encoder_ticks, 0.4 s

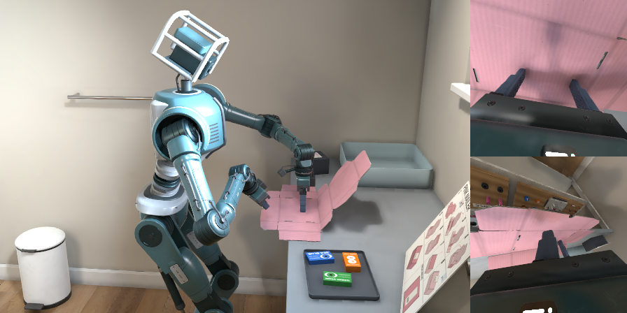R joints 27 39 -69 137 21 -69 45, 308 -12 850, 40 52 -76, -65 74 17, 0. L joints 65 29 -84 96 67 -86 65, 447 97 815, 2 0 -100, 1 100 0, 89. Torso joints 390. Base. Camera 389 -1756 1599, -10 95 -31, 99 11 0
2358,2491,1260,3607,2283,1260,2565,0,2790,2380,1097,3135,2812,1072,2790,89,390,0,0,2048

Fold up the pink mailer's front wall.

2376,2371,1151,3588,2202,1120,2498,0,2777,2379,1087,3123,2803,1085,2785,89,389,0,0,2048
